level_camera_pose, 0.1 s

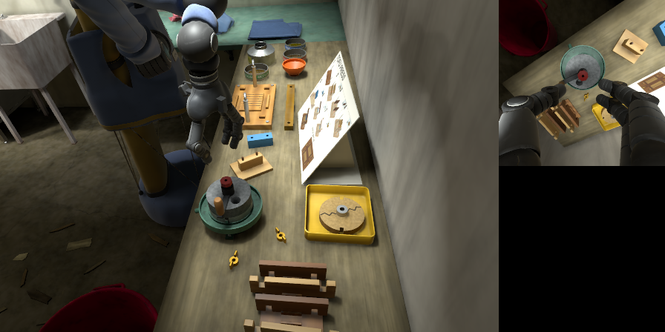R -124 519 648, 0 100 -1, 65 0 76, 55, tips 0 -40 176, 15 38 178, -15 38 178. Base. Camera 796, -6 67 74, 100 9 0
R469630412500600499565500576055t500500500i500500500m500500500 B500500500

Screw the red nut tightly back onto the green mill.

done
